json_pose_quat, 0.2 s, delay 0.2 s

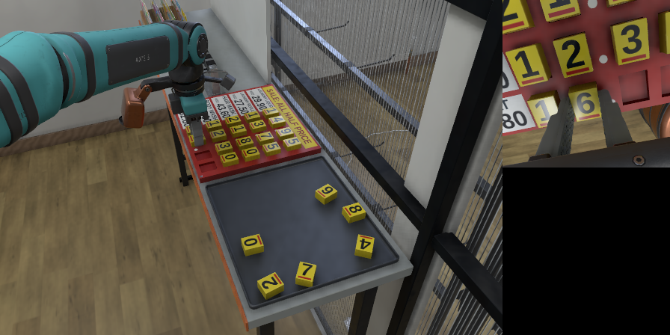R 294 682 32, 0 -1 -100, 32 -95 1, 27. Camera 449 -105 606, -3 76 -65, 100 1 -4
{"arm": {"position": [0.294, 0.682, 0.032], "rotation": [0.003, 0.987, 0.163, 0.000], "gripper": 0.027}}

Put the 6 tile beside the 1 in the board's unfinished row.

{"arm": {"position": [0.294, 0.682, 0.028], "rotation": [0.003, 0.987, 0.161, 0.000], "gripper": 0.000}}
